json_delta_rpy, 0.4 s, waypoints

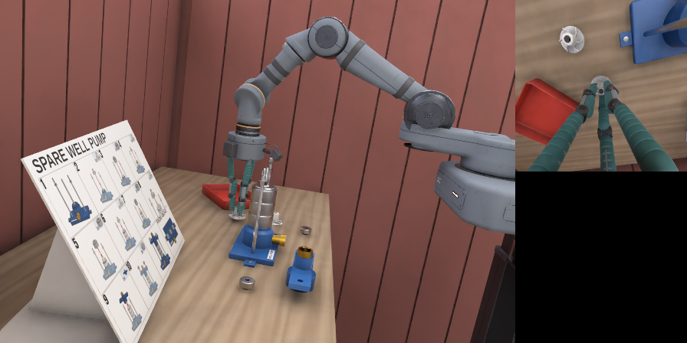R 630 -108 41, 0 0 -100, -49 87 0, 17. Base. Camera 461 1018 410, 11 -97 -23, -98 -14 13

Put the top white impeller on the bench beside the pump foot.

{"arm": {"position": {"x": 0.1, "y": -0.1, "z": -11.9}, "grip": 0.10}}
